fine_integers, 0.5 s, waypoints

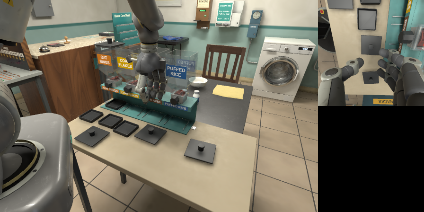R 454 309 201, -1 0 -100, 81 58 -1, 36, tips 0 -31 175, 30 28 177, 0 28 178, -30 28 177. Base. Camera 224 -300 512, 35 80 -48, 91 -40 0
45449,30879,20115,-14335,-27885,39,3600,0,-3108,17475,3034,2825,17737,0,2822,17770,-3034,2813,17727,0,0,0

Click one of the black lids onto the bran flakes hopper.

45389,30848,3722,-14505,-27912,-11,3979,0,-3279,17568,3034,3005,17787,0,3050,17819,-3034,3086,17776,5,0,1
